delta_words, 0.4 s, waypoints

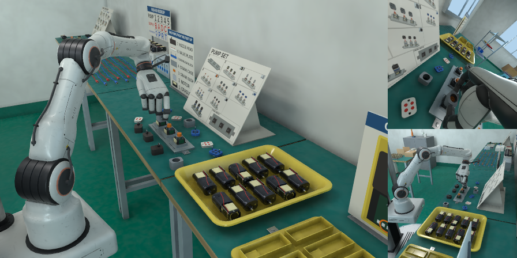R -146 541 1282, 0 100 -2, 44 -2 -90, 19, tips 24 39 154, 24 97 156, 9 63 89, -15 60 80, -31 59 73. Base. Camera 585, -1 42 91, 100 2 0

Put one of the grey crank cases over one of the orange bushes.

R down 2 close 15t501507498i501492498m500501500r500501500l501500500 B500500500
